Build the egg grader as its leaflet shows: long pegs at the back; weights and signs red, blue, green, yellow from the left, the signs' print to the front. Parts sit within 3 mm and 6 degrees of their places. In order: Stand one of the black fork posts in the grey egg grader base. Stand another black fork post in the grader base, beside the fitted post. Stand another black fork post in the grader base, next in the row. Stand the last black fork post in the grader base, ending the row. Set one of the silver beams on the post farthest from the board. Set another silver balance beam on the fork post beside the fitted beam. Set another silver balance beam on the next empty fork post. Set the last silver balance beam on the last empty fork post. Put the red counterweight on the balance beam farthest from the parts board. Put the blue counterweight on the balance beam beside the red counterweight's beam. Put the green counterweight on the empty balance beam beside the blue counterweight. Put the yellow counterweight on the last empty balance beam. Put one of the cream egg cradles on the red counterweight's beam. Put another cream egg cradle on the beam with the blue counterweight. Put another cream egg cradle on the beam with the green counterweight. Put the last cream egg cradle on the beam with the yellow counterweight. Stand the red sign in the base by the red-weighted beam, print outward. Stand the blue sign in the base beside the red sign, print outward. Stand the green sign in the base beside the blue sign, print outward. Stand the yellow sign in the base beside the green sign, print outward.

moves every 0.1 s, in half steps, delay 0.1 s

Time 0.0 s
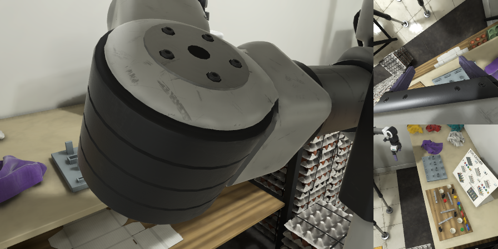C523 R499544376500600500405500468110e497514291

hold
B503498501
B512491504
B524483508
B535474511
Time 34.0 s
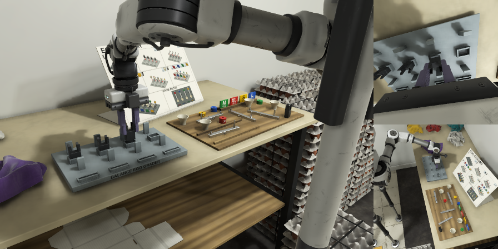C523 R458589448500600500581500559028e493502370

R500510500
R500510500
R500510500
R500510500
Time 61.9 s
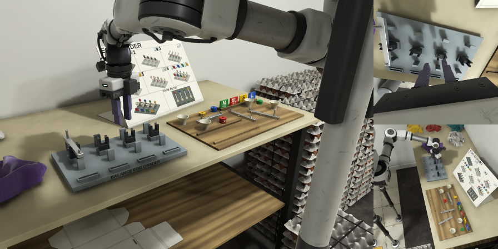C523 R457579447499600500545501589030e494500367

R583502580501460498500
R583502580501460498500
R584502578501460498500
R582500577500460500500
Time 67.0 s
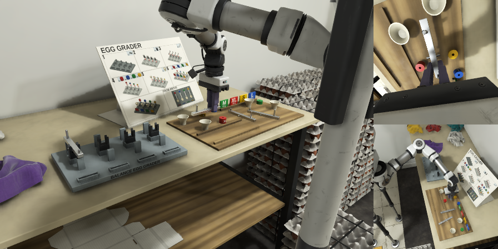C523 R521592509500600500440500580013e497502430

R442482442500538500500
R438486438500540500500
R433486434500540500500
R434486432500540500500
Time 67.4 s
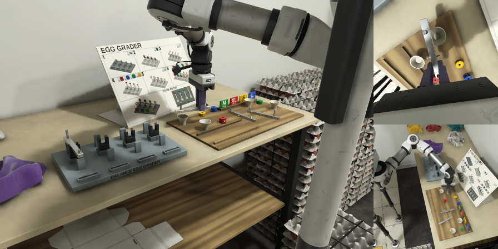C523 R509589497500600500464500593013e493500415

R432486431500540500500
R432488431500540500500
R431488433499540502500
R431488433499540502500
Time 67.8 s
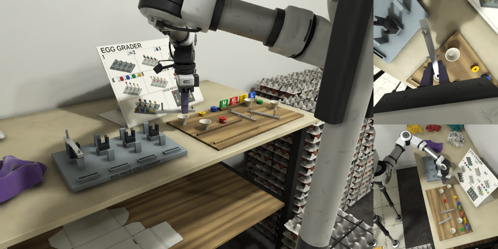C523 R496586483501600500492500600013e490498399

R431486433500540500500
R430486430500540500500
R430486430500540500500
R432488431500540500500
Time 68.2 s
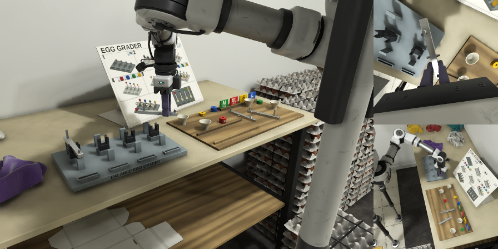C523 R482583469500600500520500598013e491498385

R431488433500540500500
R431486433500540500500
R431486433499538502500
R432488431499538502500
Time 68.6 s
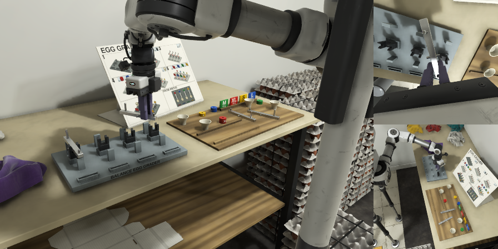C523 R468580455501600500546500589013e493499373

R433488434500540500500
R436490437500540500500
R445494445500538500500
R455498454499534502500
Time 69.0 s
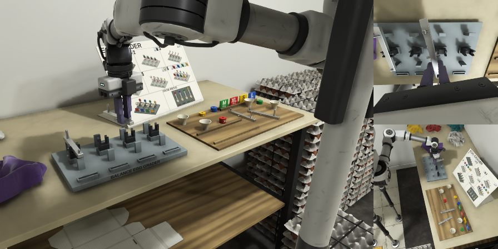C523 R454578441501600500569500573013e495501364

R462504462500528500500
R466510468500520500500
R473522473
R480530480
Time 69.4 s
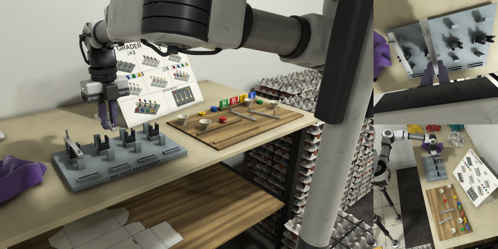C523 R447579434501600500580499559013e496503361

R490528489
R497520497
R500510500
hold
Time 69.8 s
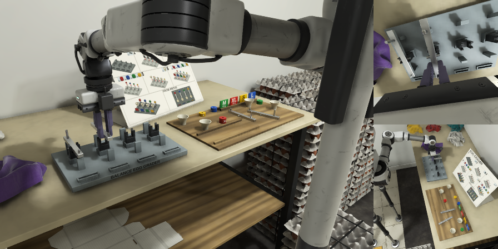C523 R445585432501600500580500559013e495506360

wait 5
R500502500500502500500
R499506502
R499508502
R500510500
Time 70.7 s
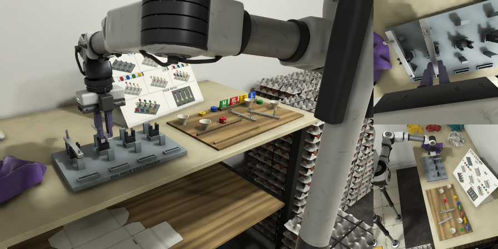C523 R445585432501600500581500559013e495507360

R500510500
R500510500
R500510500
R500510500
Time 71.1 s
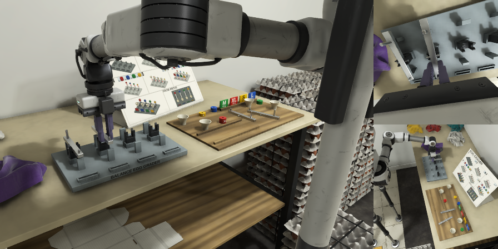C523 R445587432501600500581500559013e495508361

R500510500
R500510500
R501508498
hold
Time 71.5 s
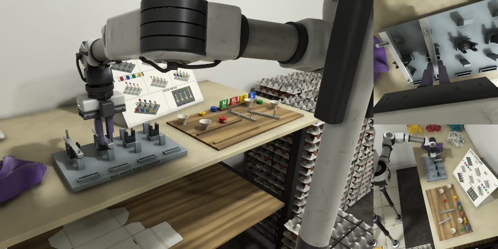C523 R445590432501600500581500559013e495509361

R500502500
hold
hold
R500500500500500500511
hold
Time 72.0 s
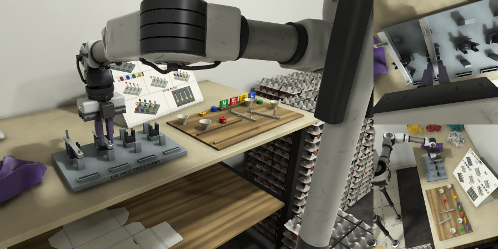C523 R445590432501600500581500559013e495509361

hold
hold
hold
hold
R502478501
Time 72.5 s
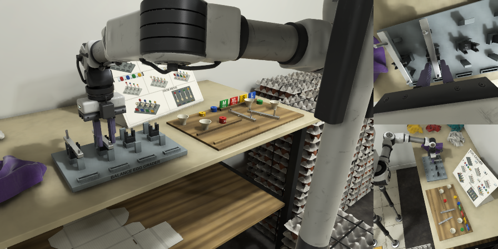C523 R445590432501600500581500559024e495509361

R504458502500502500505
R516448514
R532456527500508500500
R544468539500530500500
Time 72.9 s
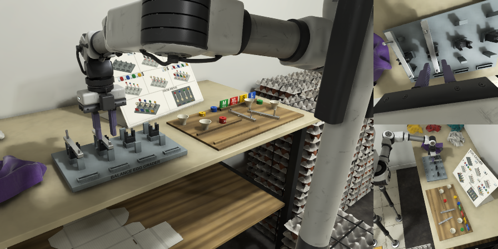C523 R446584433501600500581500558029e495506360

R551482544500554500500e496500509
R563492556500570500500e493504516
R578498567500576500500e490506524
R587500575500578500500e487502536
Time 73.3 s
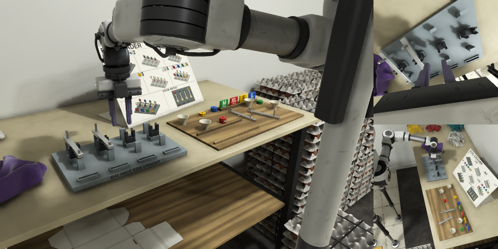C523 R456579442500600499595500530029e495504362

R590500579500578500500
R590500579501578498500
R590502579501578498500
R590502579500576500500
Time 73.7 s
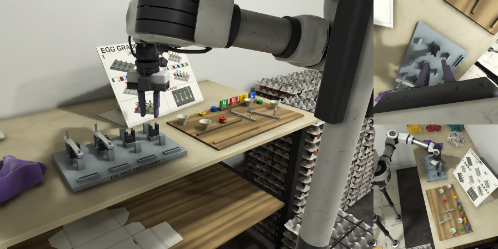C523 R474579458500600499597500475029e492504371

R590502579500576500500
R590500579500578500500
R590500579501578498500
R592500580503578499500
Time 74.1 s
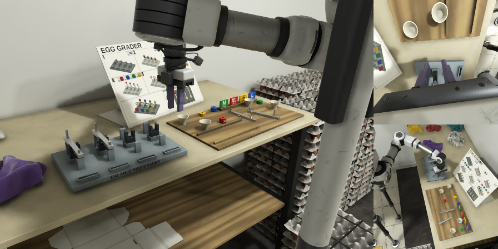C523 R492579474499600499570500428029e489506385

R592502580503576499500
R590502579500578500500
R588502578500578500500
R590502579500578500500
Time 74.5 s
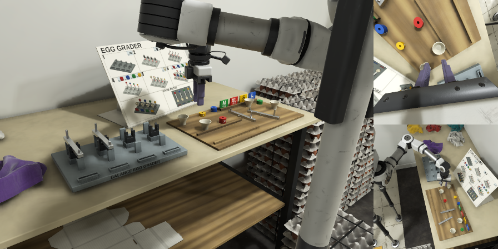C523 R511580490500600500522500402029e489508404

R590502579501576498500
R590502579501576498500
R585502574502576501500
R574504565502572501500
